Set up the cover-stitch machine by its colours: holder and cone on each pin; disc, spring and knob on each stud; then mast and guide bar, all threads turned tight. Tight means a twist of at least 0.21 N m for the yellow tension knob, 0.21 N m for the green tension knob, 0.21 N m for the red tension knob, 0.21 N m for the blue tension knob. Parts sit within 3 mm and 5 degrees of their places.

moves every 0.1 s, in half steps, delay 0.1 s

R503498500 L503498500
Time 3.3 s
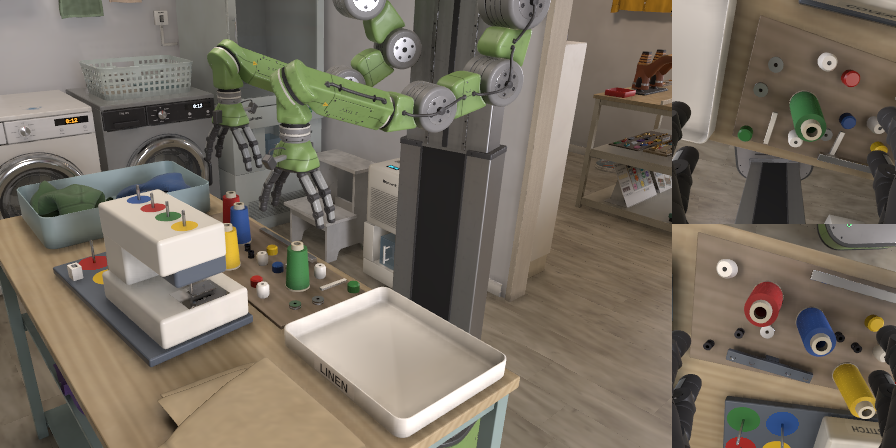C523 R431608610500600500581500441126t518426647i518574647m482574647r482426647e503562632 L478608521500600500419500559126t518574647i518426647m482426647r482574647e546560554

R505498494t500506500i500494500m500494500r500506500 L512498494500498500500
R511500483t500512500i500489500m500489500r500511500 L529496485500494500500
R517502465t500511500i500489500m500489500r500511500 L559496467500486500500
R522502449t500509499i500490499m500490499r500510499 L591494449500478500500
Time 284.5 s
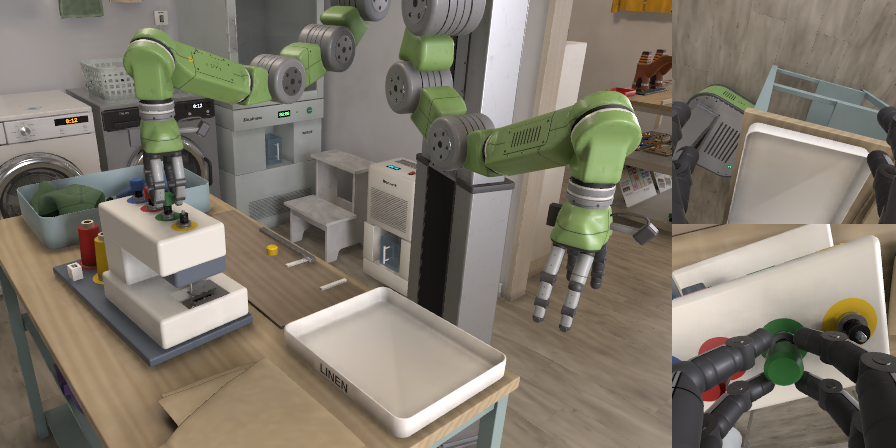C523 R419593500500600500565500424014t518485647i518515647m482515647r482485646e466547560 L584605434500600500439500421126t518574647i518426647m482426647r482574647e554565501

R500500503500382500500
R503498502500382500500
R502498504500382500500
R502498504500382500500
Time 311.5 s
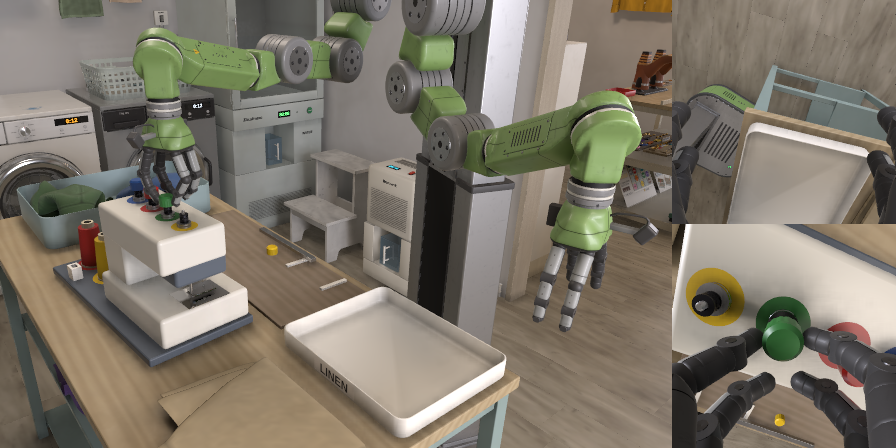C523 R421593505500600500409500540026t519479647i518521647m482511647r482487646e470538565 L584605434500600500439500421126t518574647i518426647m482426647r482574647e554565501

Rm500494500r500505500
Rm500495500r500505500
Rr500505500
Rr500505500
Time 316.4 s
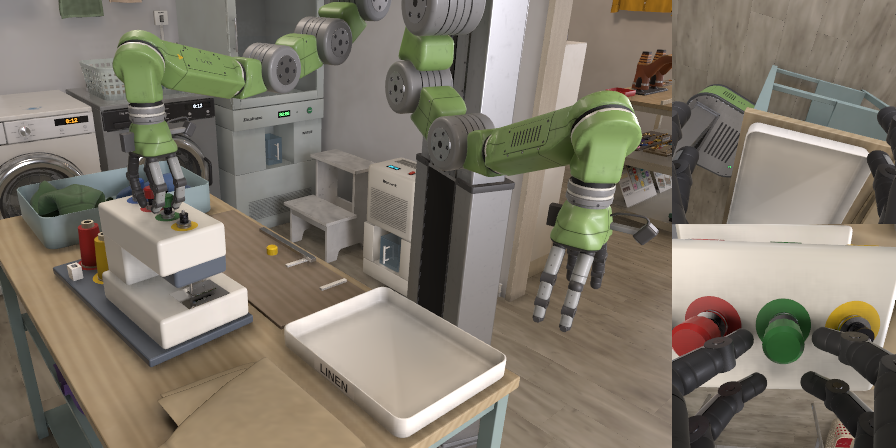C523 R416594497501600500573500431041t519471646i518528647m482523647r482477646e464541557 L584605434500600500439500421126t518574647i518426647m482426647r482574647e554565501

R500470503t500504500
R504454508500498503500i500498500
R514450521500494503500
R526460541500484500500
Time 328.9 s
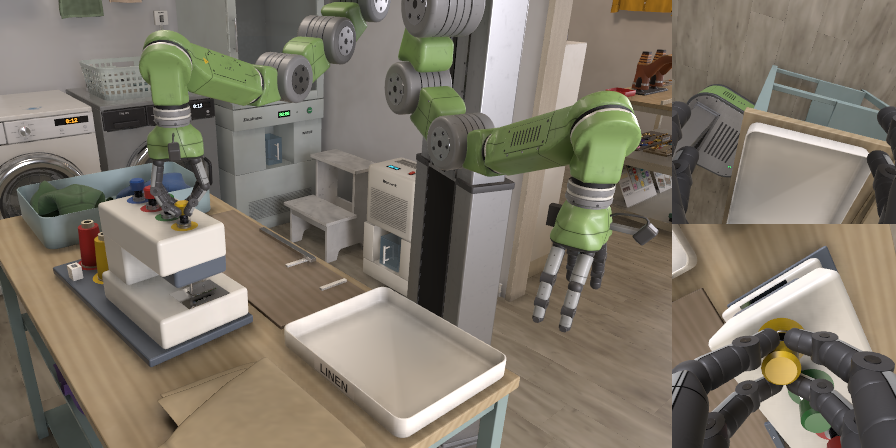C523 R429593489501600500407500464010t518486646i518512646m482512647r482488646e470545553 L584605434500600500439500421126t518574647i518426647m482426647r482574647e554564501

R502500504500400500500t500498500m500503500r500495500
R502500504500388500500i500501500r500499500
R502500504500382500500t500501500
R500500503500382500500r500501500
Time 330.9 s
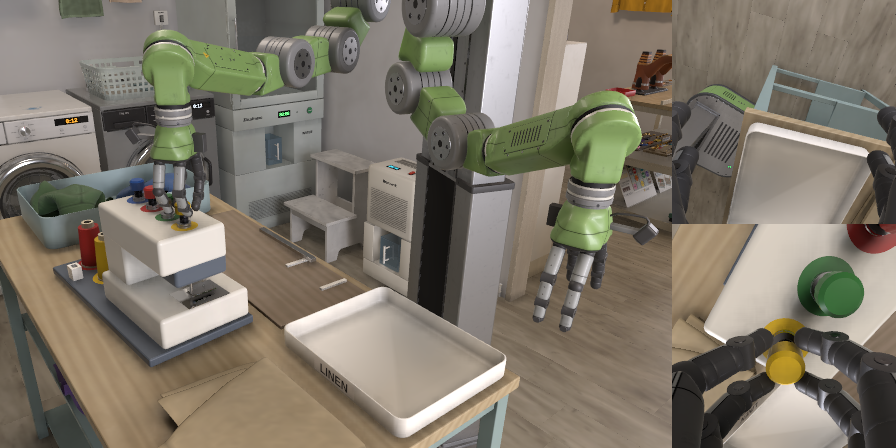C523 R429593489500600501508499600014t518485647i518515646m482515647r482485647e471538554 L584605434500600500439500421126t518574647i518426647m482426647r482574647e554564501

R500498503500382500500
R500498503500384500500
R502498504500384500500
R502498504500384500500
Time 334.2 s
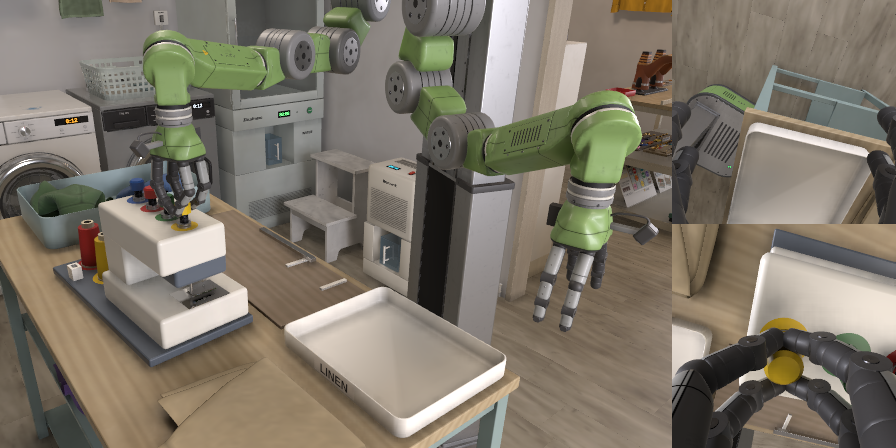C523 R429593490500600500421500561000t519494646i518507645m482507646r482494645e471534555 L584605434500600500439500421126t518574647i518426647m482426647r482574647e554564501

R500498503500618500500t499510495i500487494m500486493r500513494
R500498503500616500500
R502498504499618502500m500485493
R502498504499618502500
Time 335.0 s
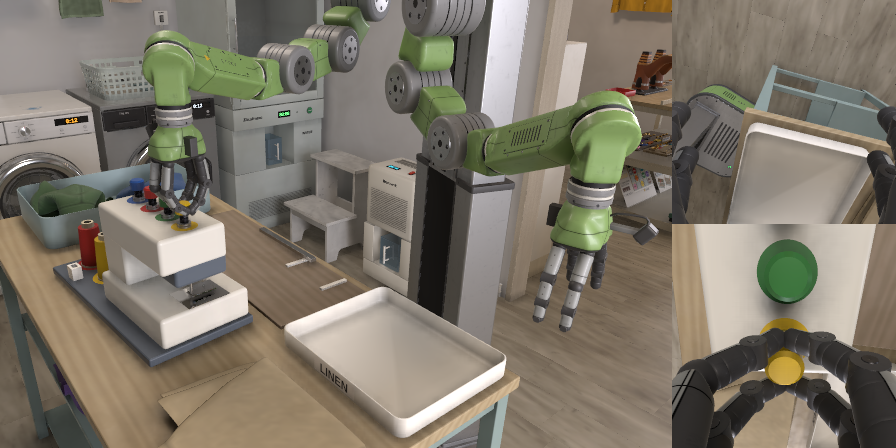C523 R429593490500600500583500556000t519495645i518506645m482506646r482495645e471542554 L584605434500600500439500421126t518574647i518426647m482426647r482574647e554564501

R502498504500618500500
R500498503500618500500
R502498504500618500500
R502498504500616500500
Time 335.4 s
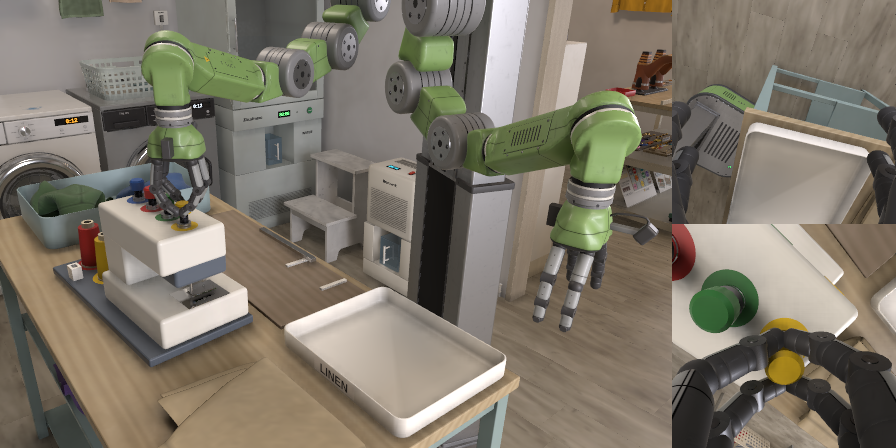C523 R429593490500600500596500471000t519495645i518506645m482507646r482495645e471543553 L584605434500600500439500421126t518574647i518426647m482426647r482574647e554564501

R500498503500618500500
R500498503500618500500
R502498504500618500500
R502498504500618500500
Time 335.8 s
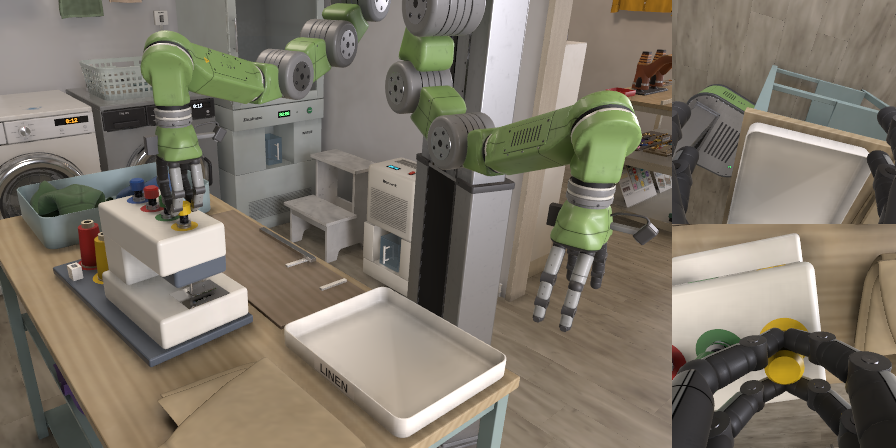C523 R429593490500600501537501407000t519495645i518506645m482507646r482495645e470544553 L584605434500600500439500421126t518574647i518426647m482426647r482574647e554564501

R500498503500618500500
R502498504499618502500
R502498504499618502500
R500498503498618499500
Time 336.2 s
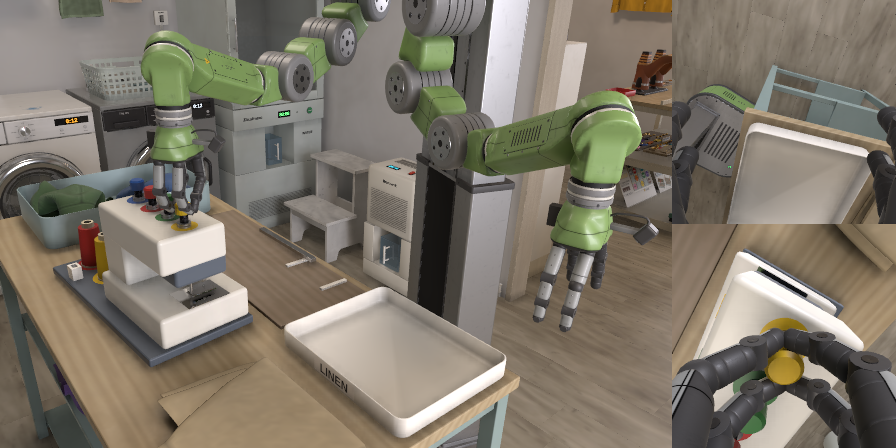C523 R429593490500600500451500413000t519495645i518506645m482506646r482495645e471546553 L584605434500600500439500421126t518574647i518426647m482426647r482574647e554564501

R502498504498610499500
R502498504500594500500
R502498504500566500500
R502498504500530500500
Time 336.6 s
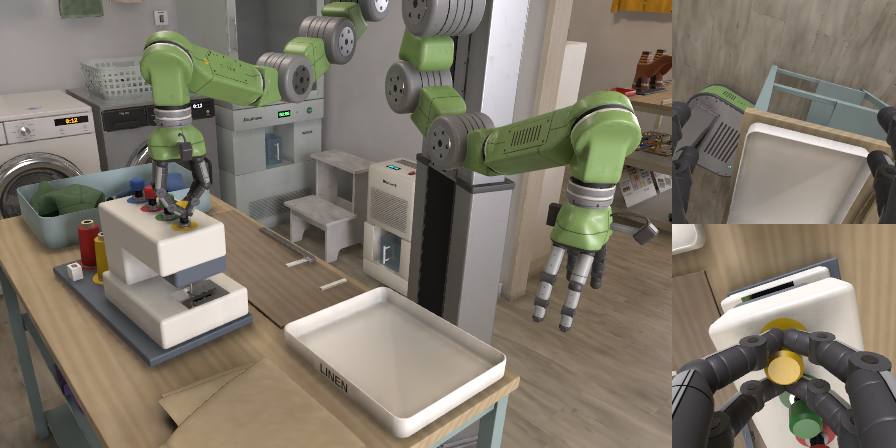C523 R429593490501600500407501464000t519494645i518506645m482506646r482495645e470546553 L584605434500600500439500421126t518574647i518426647m482426647r482574647e554564501

hold
hold
R502496504499500502500m500486493
Rt500505497i500493496m500491495r500508496
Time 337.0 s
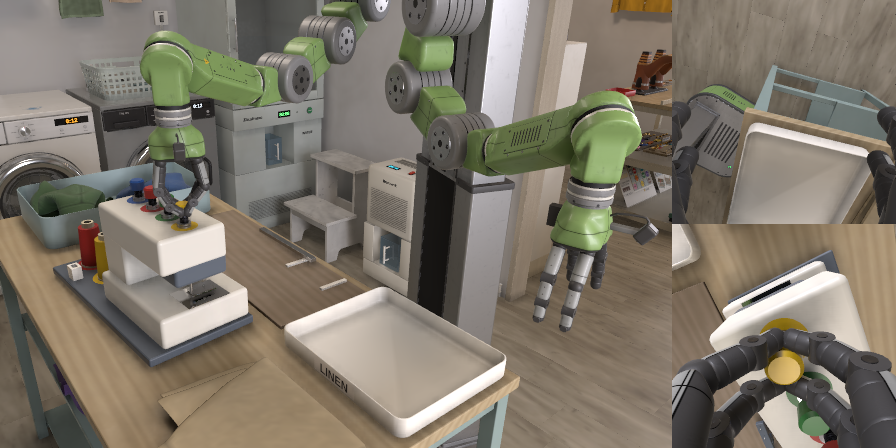C523 R429593490500600500406500467000t519494645i518506645m482506646r482495645e470546553 L584605434500600500439500421126t518574647i518426647m482426647r482574647e554564501

R502494504t500497500i500502500m500501499r500498500
R502494504500494500500t499491501i500508502m500508501r500491501
R500494503500468500500i500509502m500508501r500491501
R500496503500436500500t500494501i500509502m500507501r500492501
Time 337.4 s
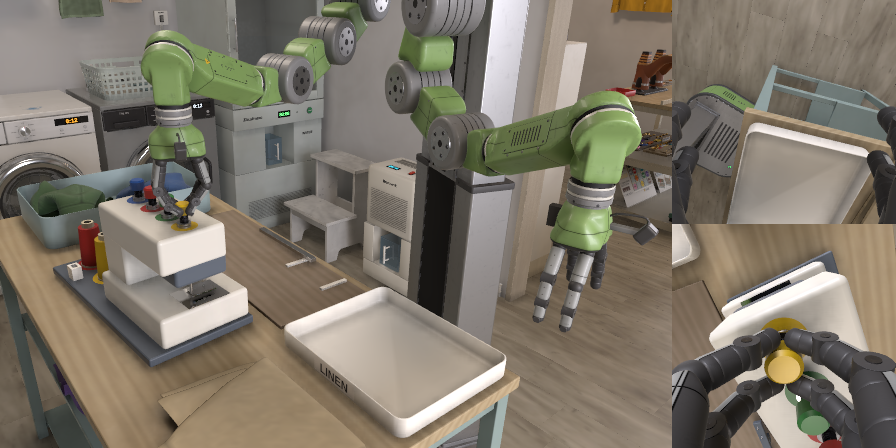C523 R429593490500600500410500457009t518487646i518512646m482512646r482488646e470546553 L584605434500600500439500421126t518574647i518426647m482426647r482574647e554564501

R502500504500408500500i500504501
R502502504500390500500i500501500m500501500
R502498504500384500500i500499500
R502498504500382500500r500501500
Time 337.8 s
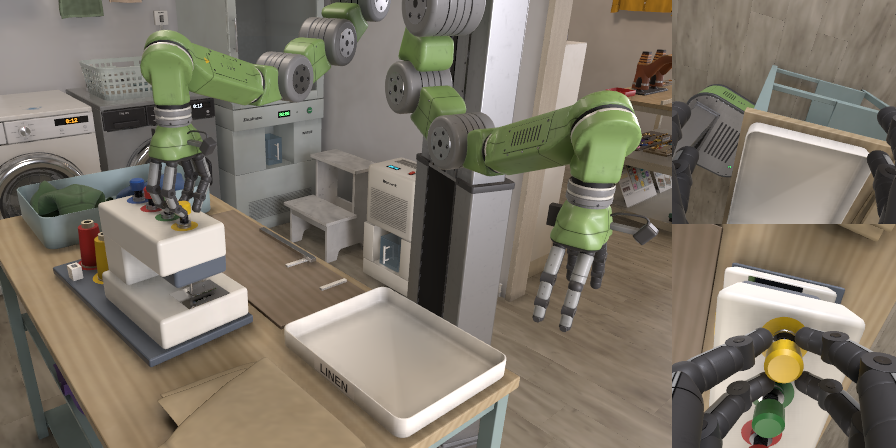C523 R429593490500600500465500406015t519485647i518516647m482515646r482484646e470545553 L584605434500600500439500421126t518574647i518426647m482426647r482574647e554564501

R503498502500382500500
R503498502500382500500
R503498502500382500500
R500498503500384500500
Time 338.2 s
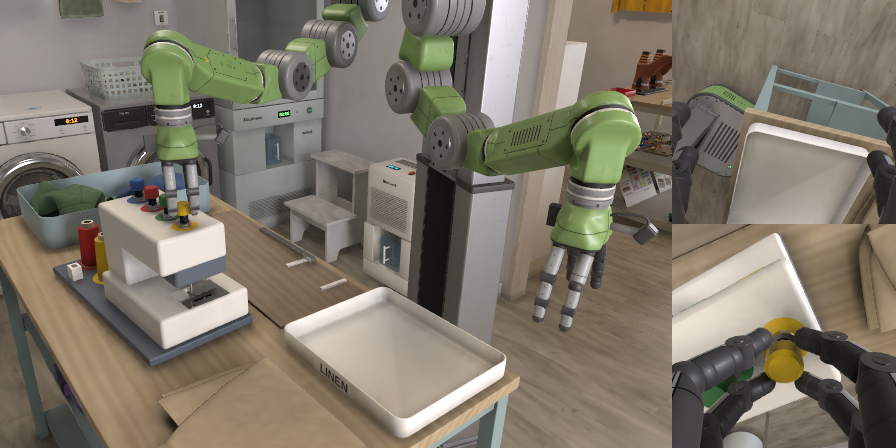C523 R429593490500600500542500409014t519485647i518515647m482515646r482485646e471544553 L584605434500600500439500421126t518574647i518426647m482426647r482574647e554564501

R500498503500382500500
R502498504500382500500
R502498504500384500500
R503498502500382500500
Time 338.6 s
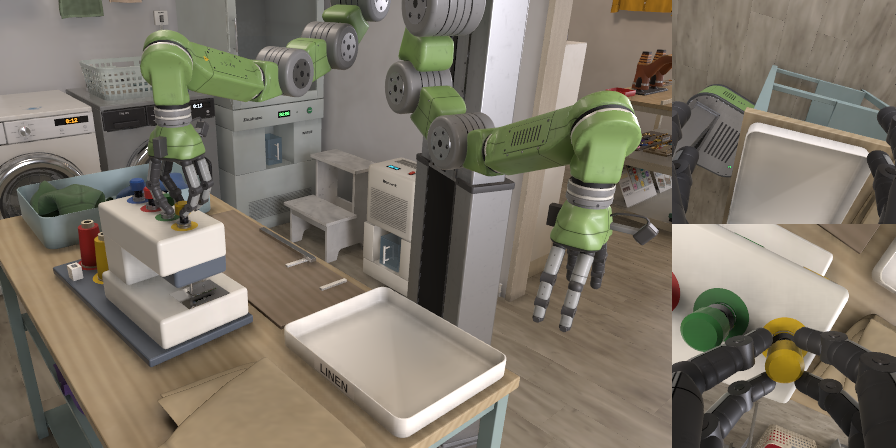C523 R429593490500600500599500486014t519485647i518515647m482515646r482485646e471542553 L584605434500600500439500421126t518574647i518426647m482426647r482574647e554564501

R503498502500382500500
R502498504499382502500
R502498504499384502500
R502498504500384500500
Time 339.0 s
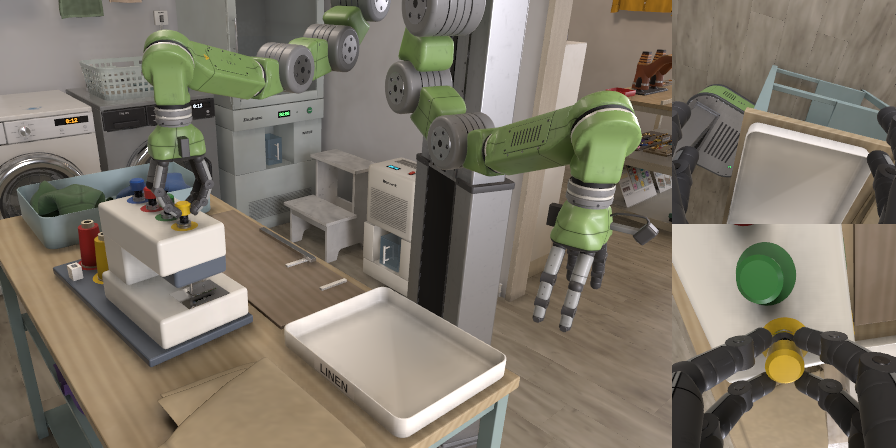C523 R429593490500600500573500568014t519485647i518515647m482515646r482485646e471541554 L584605434500600500439500421126t518574647i518426647m482426647r482574647e554564501

R500496503500382500500
R502498504500382500500e502492501
R502500504500382500500
R502500504500384500500
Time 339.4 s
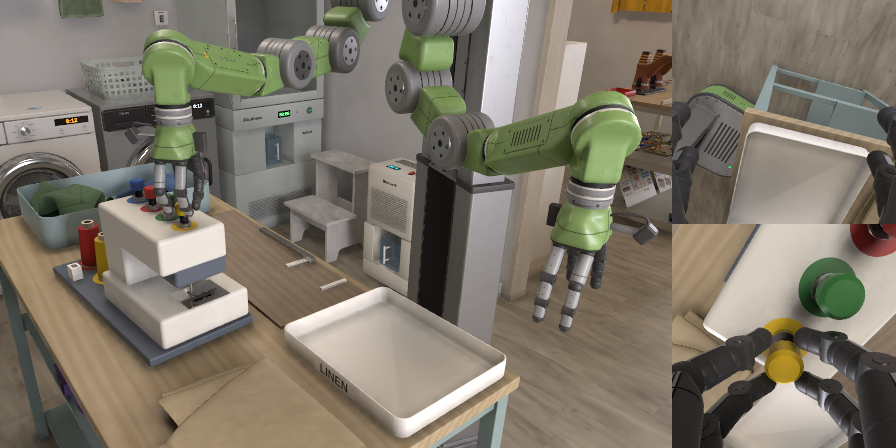C523 R429593490500600500493500600014t519485647i518515647m482515646r482485646e471538554 L584605434500600500439500421126t518574647i518426647m482426647r482574647e554564501

R502498504500384500500
R502498504500382500500
R503496502498382499500
R500496503498384499500
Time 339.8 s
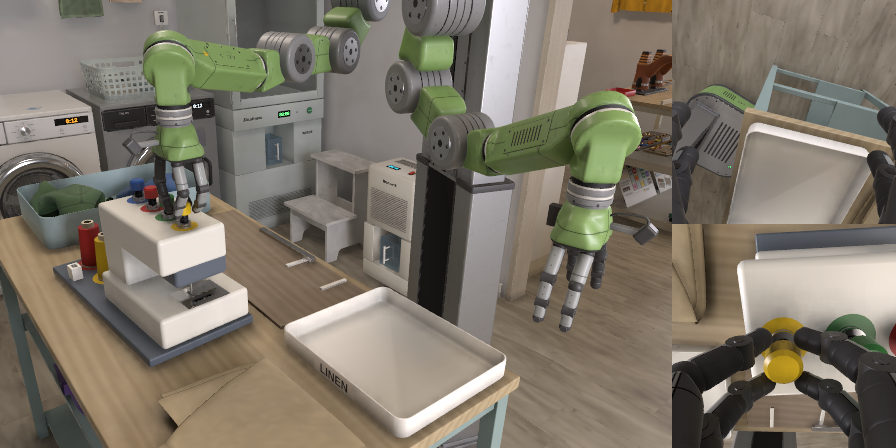C523 R429593490500600500418500557014t519485647i518515647m482515646r482485646e471535555 L584605434500600500439500421126t518574647i518426647m482426647r482574647e554564501

R500498503500400500500
R502498504500420500500
R502498504499454502500
R502498504499484502500
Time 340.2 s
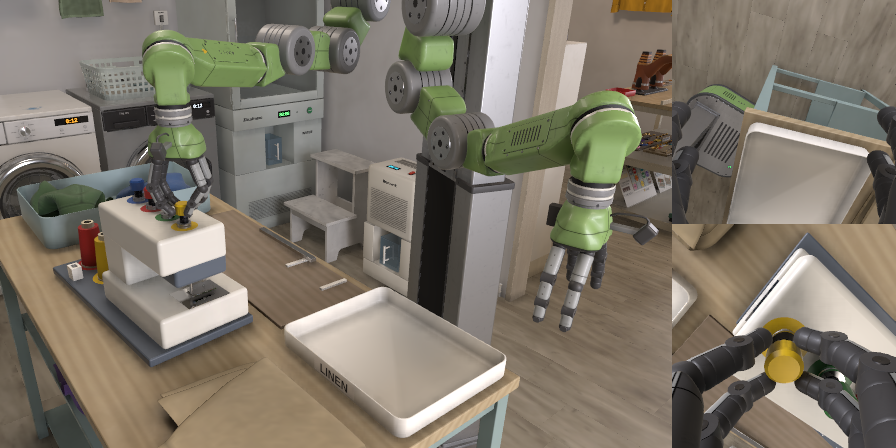C523 R429593490500600500400500504014t519485647i518515647m482515646r482485646e471532555 L584605434500600500439500421126t518574647i518426647m482426647r482574647e554564501

hold
hold
Rt500503500i500496500m500497500r500502500
Rt500505500i500494500m500495500r500505500
Rt500505500i500494500
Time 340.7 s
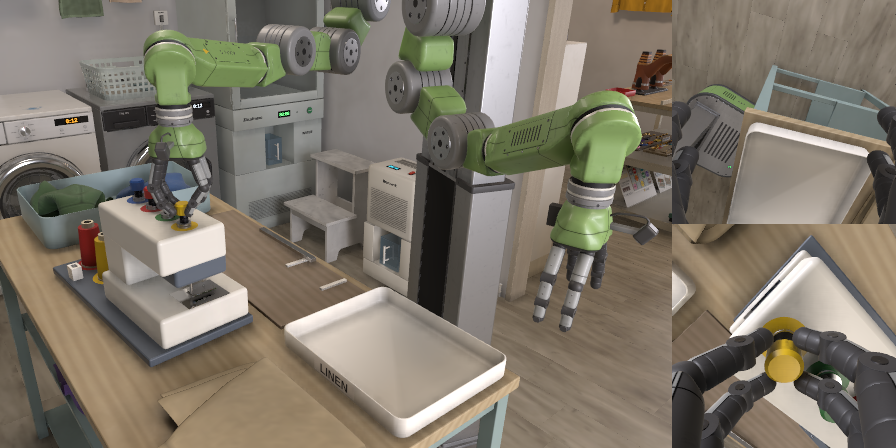C523 R429593490500600500400500501009t519487647i518512647m482513647r482487646e472532555 L584605434500600500439500421126t518574647i518426647m482426647r482574647e554564501

Rt500505500i500494500m500495500r500505500
Rt500506500i500494500m500495500r500505500
Rt500506499i500498499m500495500r500505500
Rm500494500r500501500
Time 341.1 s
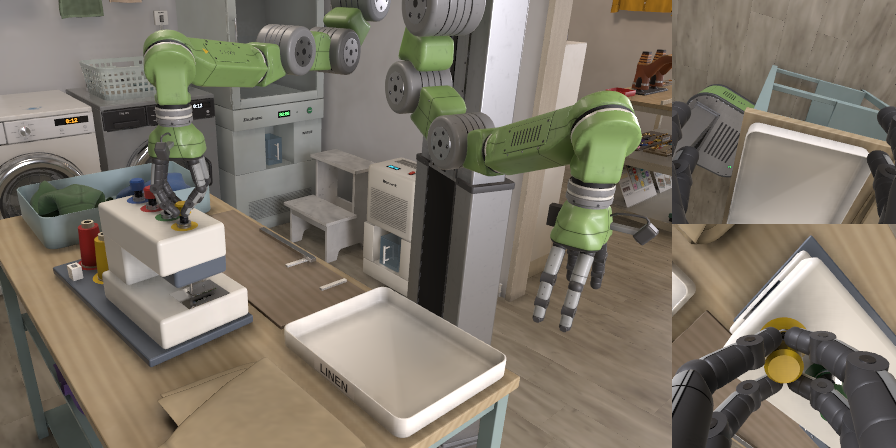C523 R429593490500600500400500501000t519493647i518508648m482509647r482492647e472532555 L584605434500600500439500421126t518574647i518426647m482426647r482574647e554564501

Rt499504498i500491496m500494497r500506497
Rt499508496i500485494m500489494r500512494
R500498503i500485494
R500498503500504500500t500508496i500485494m500490495r500512495
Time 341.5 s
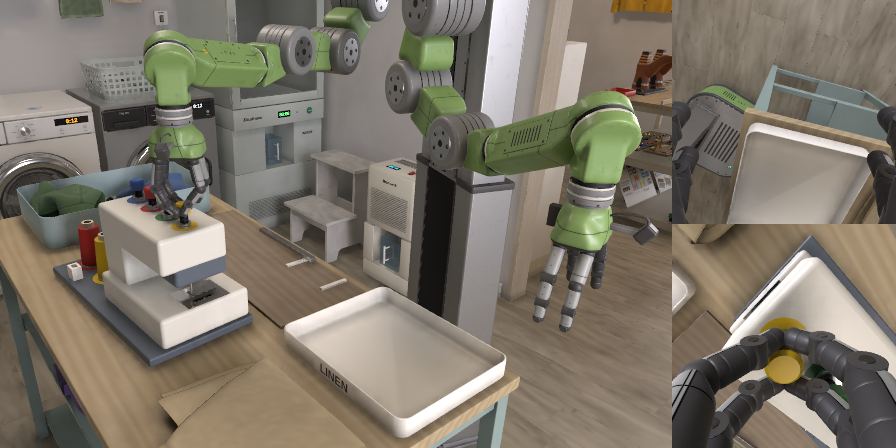C523 R429593490500600500400500502000t519494646i518506647m482506646r482493646e472532555 L584605434500600500439500421126t518574647i518426647m482426647r482574647e554564501

R502498504500532500500r500511495
R502498504500566500500
R503498502498594499500
R503498502498610499500m500489495r500511495
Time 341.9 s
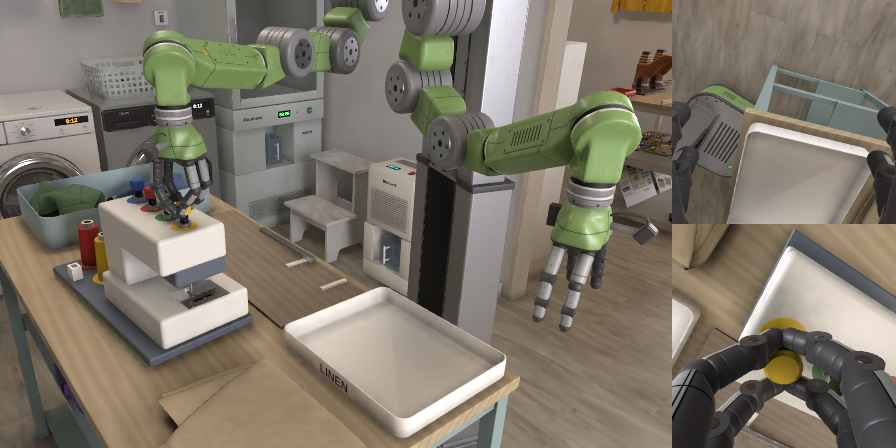C523 R429593490500600500411500545000t519494646i518505647m482506646r482494646e471534555 L584605434500600500439500421126t518574647i518426647m482426647r482574647e554564501

R503498502500616500500t500510495i500485492m500488494r500513494
R503498502500616500500t499511495i500483492m500486493r500514493
R503498502500616500500t499510495i500484491m500485492r500515492
R502496501500618500500i500485492
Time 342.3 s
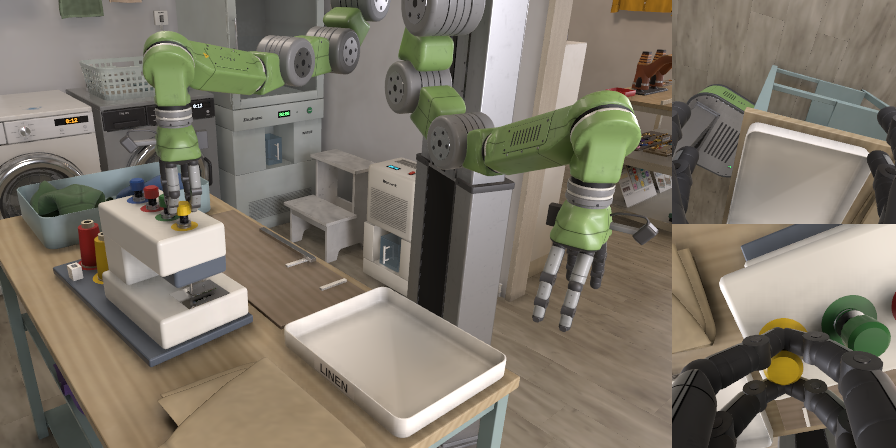C523 R429593490500600500467500594000t519497645i518503646m482504645r482497645e471537555 L584605434500600500439500421126t518574647i518426647m482426647r482574647e554564501

R502496501500618500500m500487494r500512494
R500496503500618500500
R500496503500618500500
R500496503500618500500
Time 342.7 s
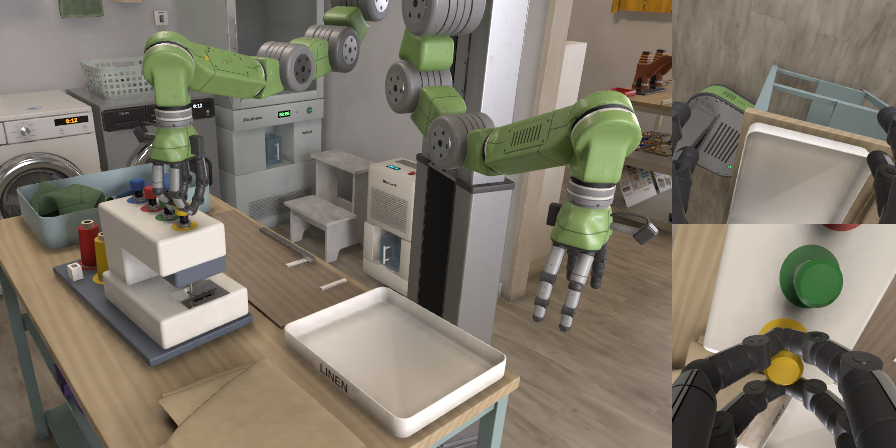C523 R429594490500600500562500579000t519497645i518503646m482503645r482497645e471541554 L584605434500600500439500421126t518574647i518426647m482426647r482574647e554564501

R500496503500616500500
R500496503500618500500
R500496503500618500500
R500496503500618500500
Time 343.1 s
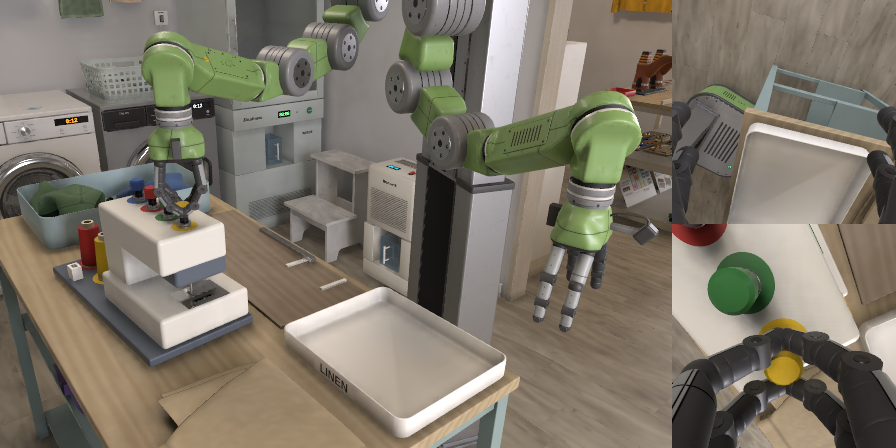C523 R429594490500600501600500502000t519497645i518503646m482503645r482498645e471543553 L584605434500600500439500421126t518574647i518426647m482426647r482574647e554564501

R500498503499618502500
R500496503499618502500
R500496503500618500500
R499498504500618500500
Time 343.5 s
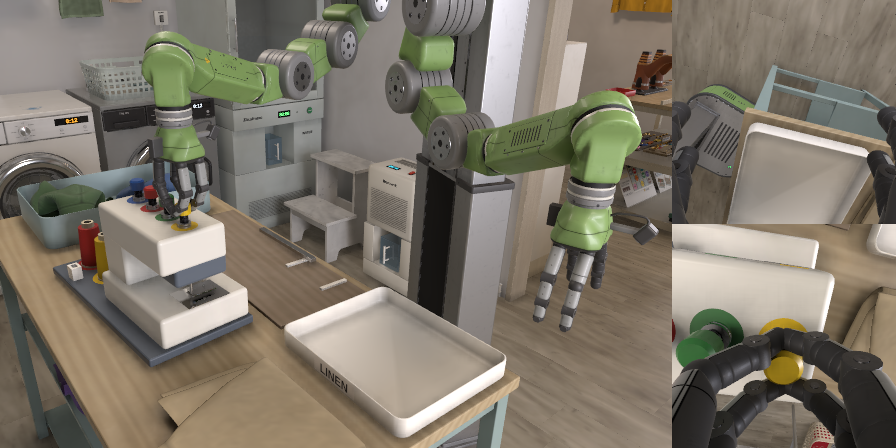C523 R429594489500600500572500431000t519497645i518503646m482503645r482498645e471544553 L584605434500600500439500421126t518574647i518426647m482426647r482574647e554564501

R501498506500618500500
R502496504500618500500
R502498504500616500500
R502498504499616502500
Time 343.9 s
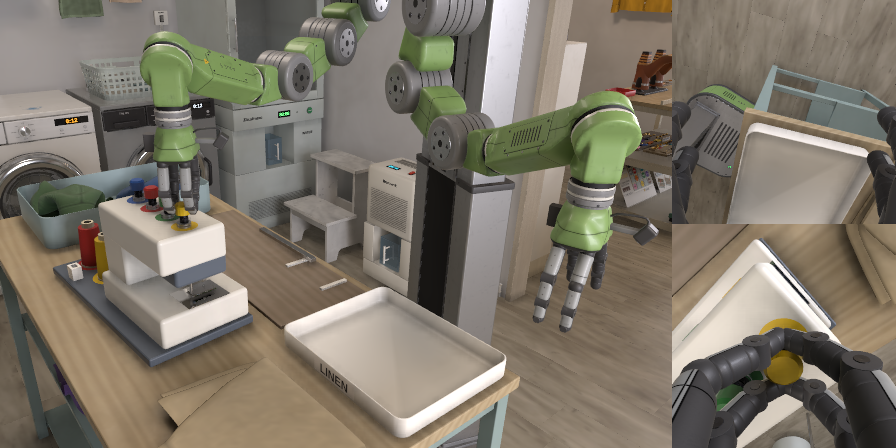C523 R429594489501600501481501402000t519496645i518503646m482503645r482497645e470545553 L584605434500600500439500421126t518574647i518426647m482426647r482574647e554564501

R502496504499618502500
R502498504500616500500
R502498504500602500500
R502498504500582500500
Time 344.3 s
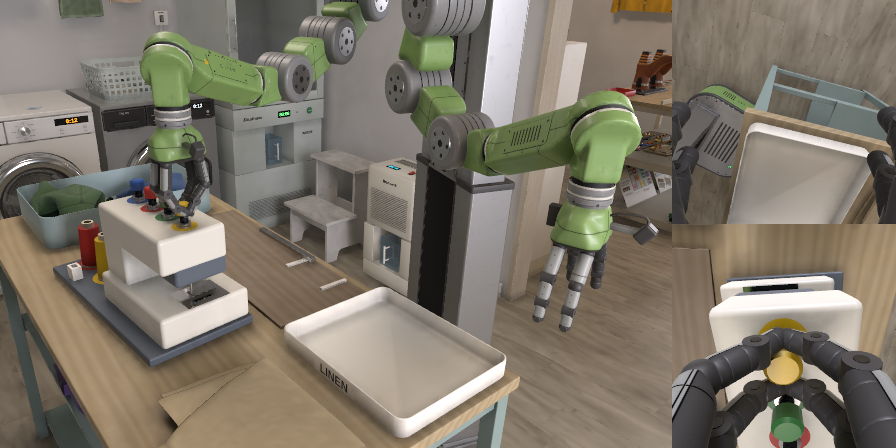C523 R429594490500600500414500448000t519496645i518503646m482503645r482497645e470546553 L584605434500600500439500421126t518574647i518426647m482426647r482574647e554564501

R502496504500548500500
R502496504499516502500t499508497i500487494m500490495r500510495
Rt499506497i500489495m500492496r500508496
R502498504500500500500
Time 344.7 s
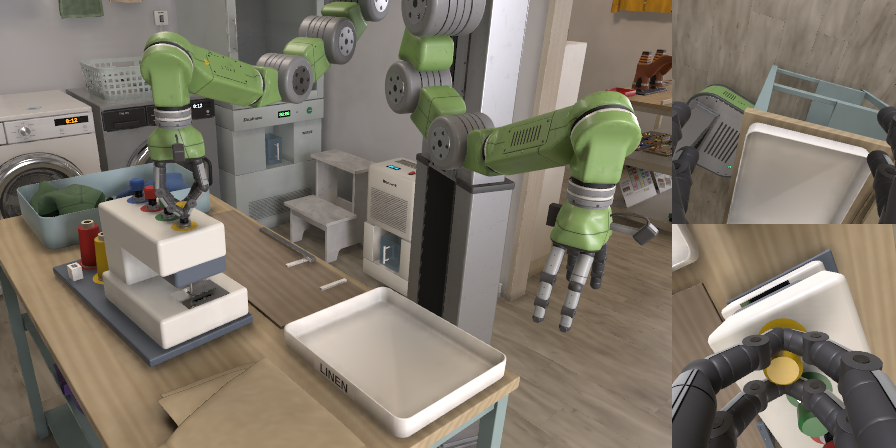C523 R429594490500600500405500468000t519496646i518503646m482503645r482497645e471546553 L584605434500600500439500421126t518574647i518426647m482426647r482574647e554564501

Rt499507497
hold
Rt499506497
R502496504t499502498i500495497m500497498r500503498
Rt499495500i500505499m500505500r500494500
R502494504t499489501i500512500m500511501r500489501
R502492504500494500500t499489502i500513502m500512502r500488502
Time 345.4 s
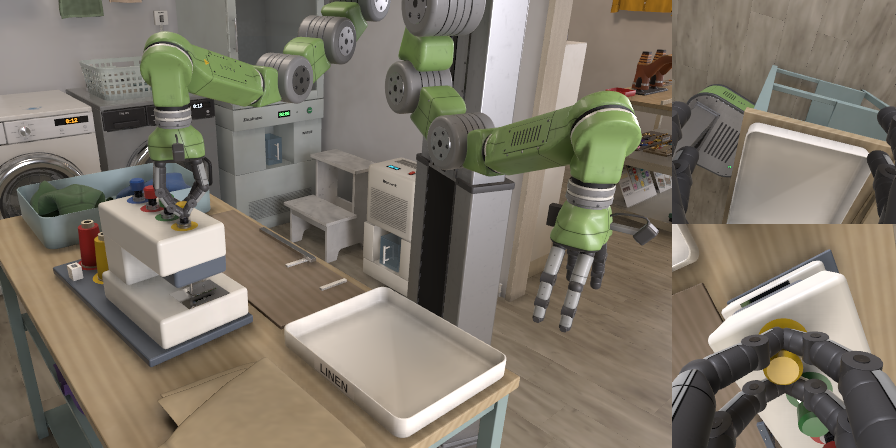C523 R429594490500600500405500468000t519494645i518504645m482505645r482495645e470546553 L584605434500600500439500421126t518574647i518426647m482426647r482574647e554564501

R502494504500466500500t499491501i500511502m500510502r500490502
R502500504500434500500t500497500i500505501m500504501r500495501
R503502502500406500500t500501500i500501500m500501500r500499500
R503500502500390500500i500499500m500499500r500501500
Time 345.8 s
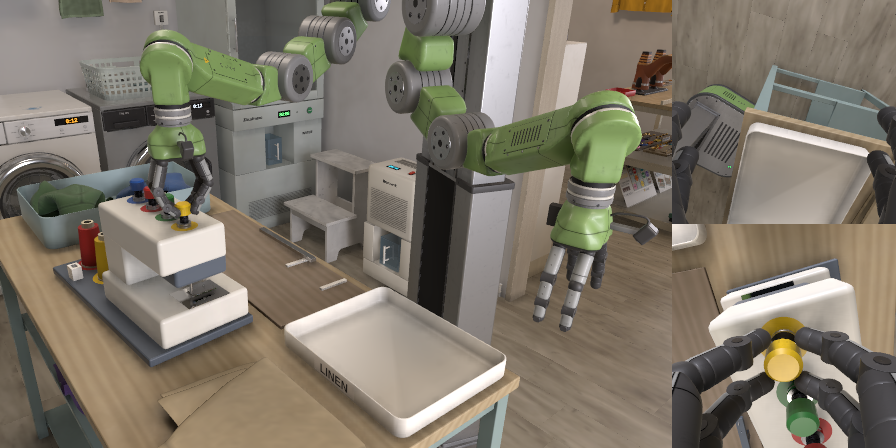C523 R429593490500600500417500445017t518483647i518516647m482516647r482484647e470545553 L584605434500600500439500421126t518574647i518426647m482426647r482574647e554564501

R502498504500384500500t500501500
R502498504500382500500
R502498504500382500500
R502498504500382500500
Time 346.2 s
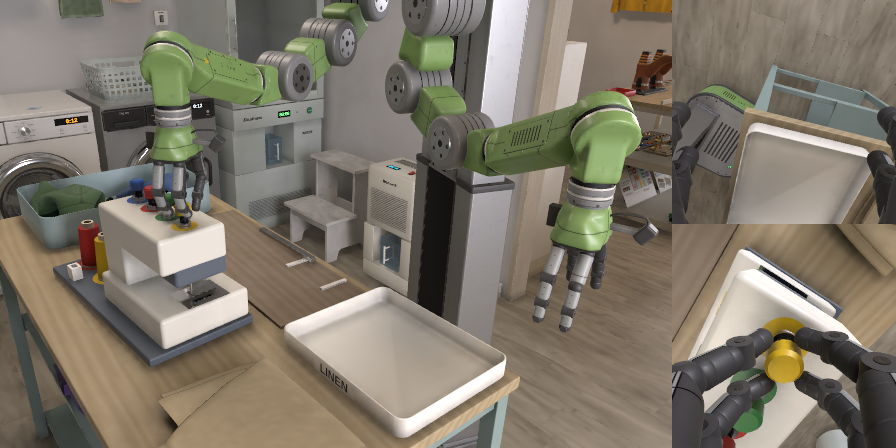C523 R429593490500600500498500400014t518485647i518516647m482515647r482485647e471545553 L584605434500600500439500421126t518574647i518426647m482426647r482574647e554564501

R500498503500382500500
R502498501500384500500
R503498502500384500500
R502498504500382500500
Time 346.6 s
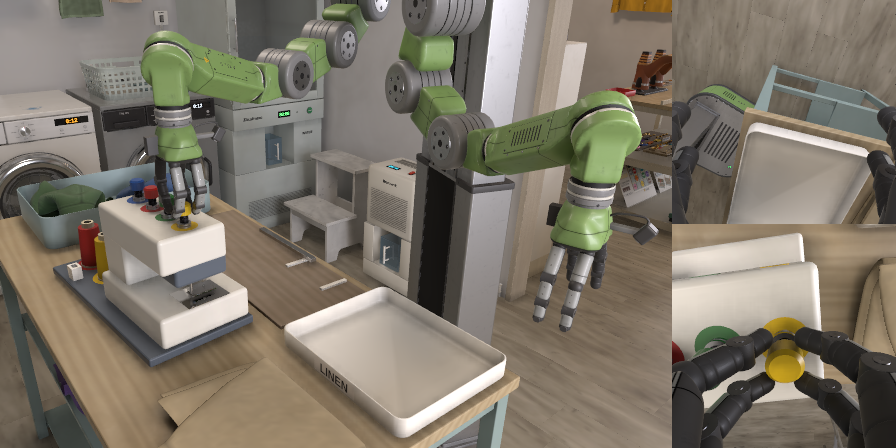C523 R429593490500600500576500435014t518485647i518515647m482515647r482485647e471543553 L584605434500600500439500421126t518574647i518426647m482426647r482574647e554564501

R502496504500382500500
R502498504500382500500
R503498502500382500500
R502498504500382500500
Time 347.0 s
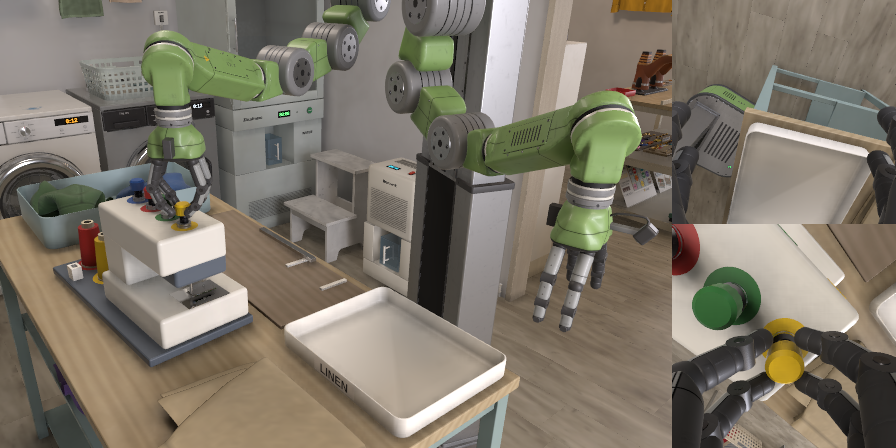C523 R429593490500600500598500519014t518485647i518515647m482515647r482485647e471541554 L584605434500600500439500421126t518574647i518426647m482426647r482574647e554564501

R502498504500382500500
R502498504500382500500e502494501
R502498501500384500500
R503498502500384500500
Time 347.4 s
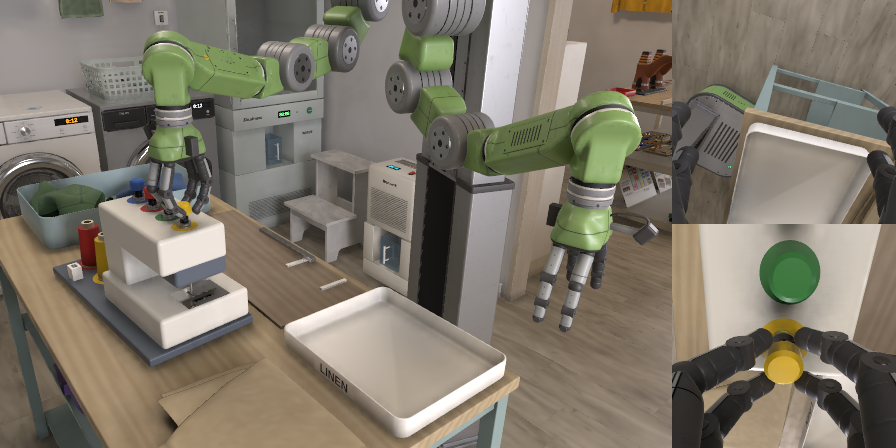C523 R429593490500600500547500588014t518485647i518515647m482515647r482485647e471540554 L584605434500600500439500421126t518574647i518426647m482426647r482574647e554564501

R502496504498382499500
R502498504498382499500
R502500504499382502500
R502498504499382502500
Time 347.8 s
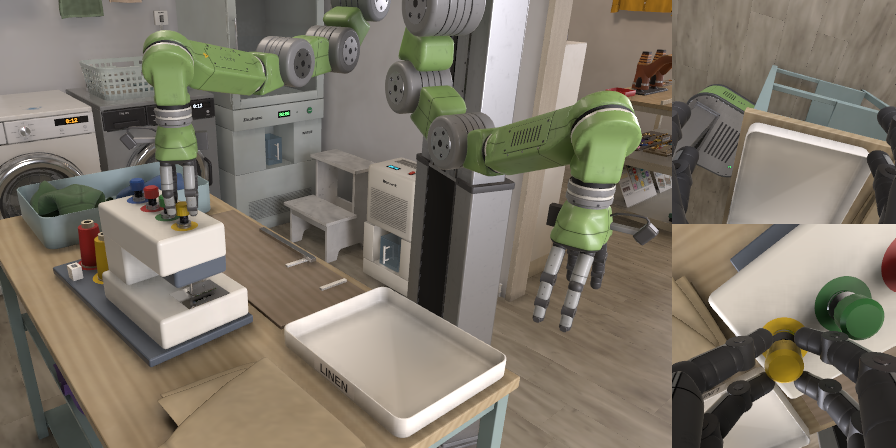C523 R429593490500600500461500592014t518485647i518515647m482515647r482485647e471537555 L584605434500600500439500421126t518574647i518426647m482426647r482574647e554564501

R502498504500384500500
R500498503500386500500
R500498503500398500500
R500498503500416500500
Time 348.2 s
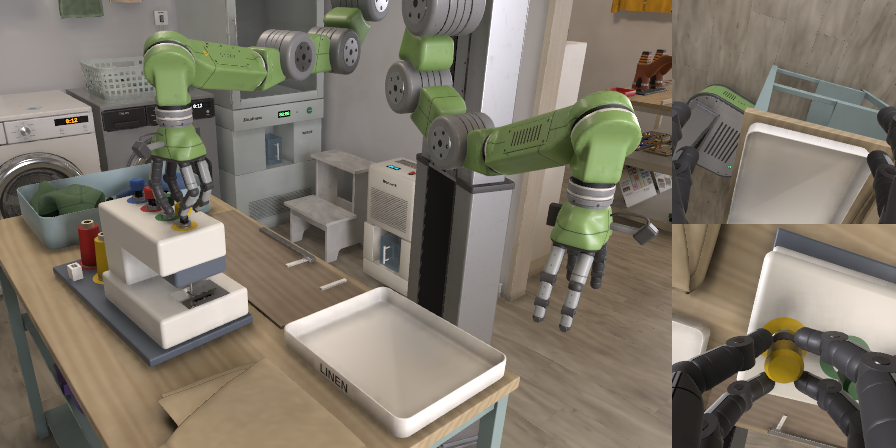C523 R429593490500600500405500530014t518485647i518515647m482515647r482485647e471533555 L584605434500600500439500421126t518574647i518426647m482426647r482574647e554564501

R502498504500452500500
hold
hold
hold
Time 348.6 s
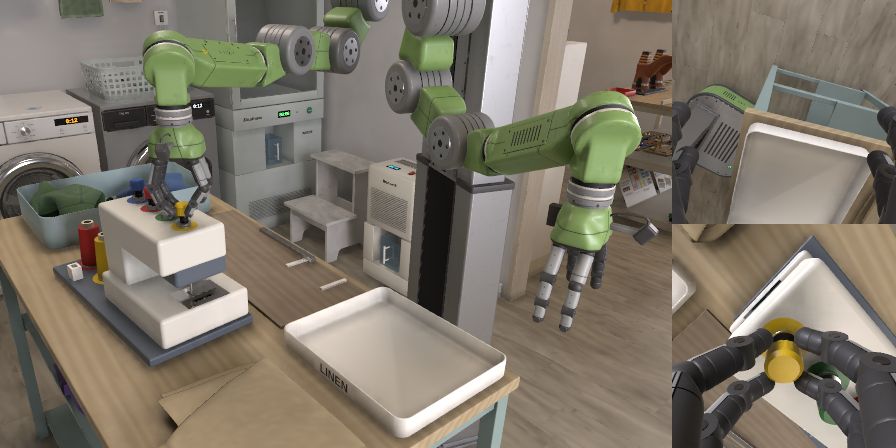C523 R429593490500600500400500500014t518485647i518515647m482515647r482485647e471532555 L584605434500600500439500421126t518574647i518426647m482426647r482574647e554564501

Rt500503500i500496500m500497500r500503500
Rt500505500i500494500m500494500r500505500
Rt500505500i500494500r500505500
Rt500505500i500494500m500494500r500505500
Rt500505500i500494500m500494500r500505500
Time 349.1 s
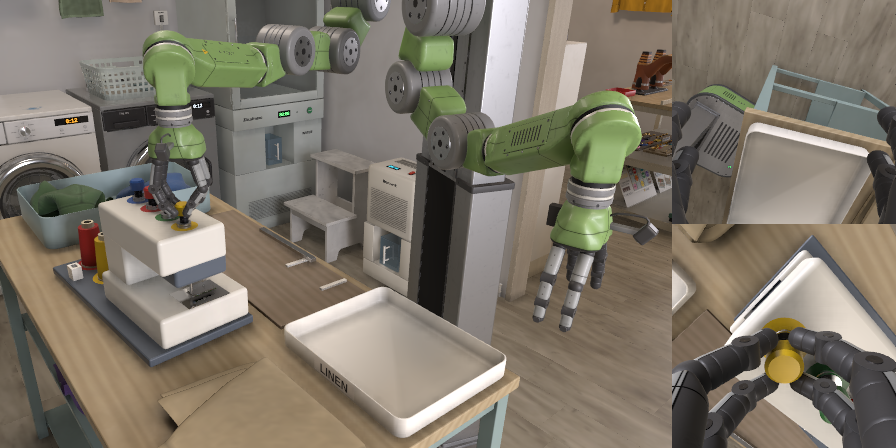C523 R429593490500600500400500501005t518490647i518510647m482510647r482489647e471532555 L584605434500600500439500421126t518574647i518426647m482426647r482574647e554564501

Rt500500499i500499499m500499499r500506499
Rt500503498i500494497m500494497r500505498
Rt500508496i500487494m500488494r500510495
R500498503500504500500t500509496i500486493m500487494r500511494
